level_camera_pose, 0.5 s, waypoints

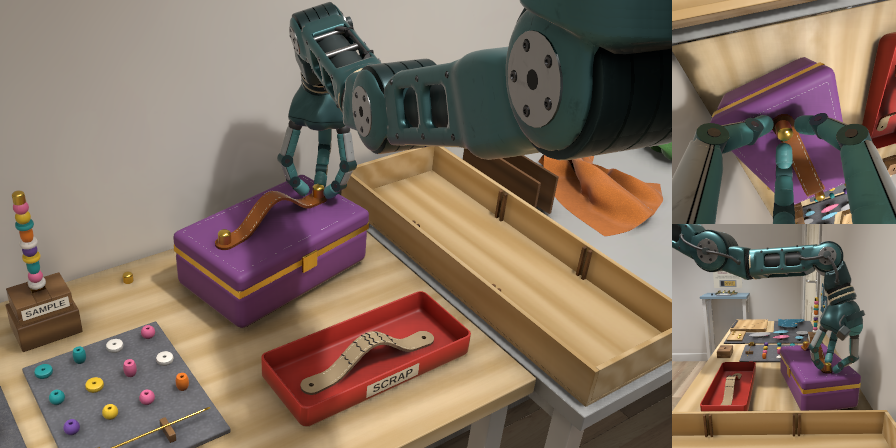R -6 637 1053, -3 97 -22, -14 -23 -96, 27, tips 0 -22 153, 19 11 152, -19 11 152. Base. Camera 754, 2 56 83, 100 -3 0
R499659513497597478486477404027t500500500i500500500m500500500 B500500500

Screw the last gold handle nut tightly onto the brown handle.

R499659513497597478486478404019t500505500i496498500m504498500
